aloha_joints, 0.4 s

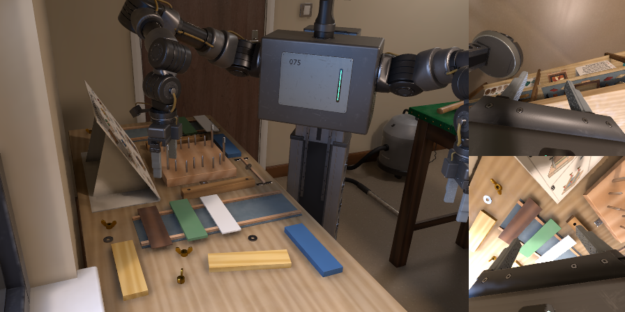R joints 123 35 -128 105 -66 21 56, 523 -303 147, 0 0 -100, -98 -17 0, 110. L joints 132 52 -136 114 -70 18 70, 460 409 147, 0 0 -100, 97 26 0, 74. Torso joints 718. Base. Camera 1447 243 661, -85 -32 -42, -36 93 2
[2.304, 0.910, -2.367, 1.992, -1.229, 0.313, 1.225, 0.67, 2.150, 0.612, -2.235, 1.835, -1.157, 0.369, 0.970, 1.00, 0.718, 0.000, 0.000, 0.000]

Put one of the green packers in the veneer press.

[2.303, 0.909, -2.367, 1.991, -1.229, 0.313, 1.225, 0.67, 2.149, 0.613, -2.235, 1.835, -1.157, 0.369, 0.969, 1.00, 0.718, 0.000, 0.000, -0.042]
